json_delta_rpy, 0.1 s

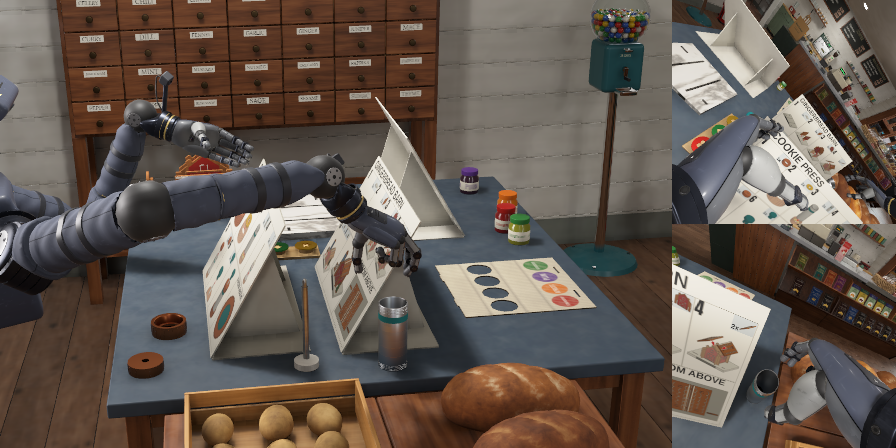R 626 -515 1026, 10 17 -98, 84 -55 -1, 72, tips 15 4 124, 24 90 125, 6 90 125, -10 40 66, -21 39 60. L 588 20 1124, 12 -98 -18, -94 -17 30, 96, tips 15 12 123, 21 -106 124, 4 -106 125, -13 -107 122, -28 -104 102. Camera -306 -1838 1731, 50 79 -36, 84 -54 -1

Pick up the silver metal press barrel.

{"right": {"position": {"x": 4.8, "y": -0.9, "z": -8.6}, "rotation": {"roll": -2.5, "pitch": 1.5, "yaw": 2.1}}, "left": {"position": {"x": 0.0, "y": -0.1, "z": 0.0}}}
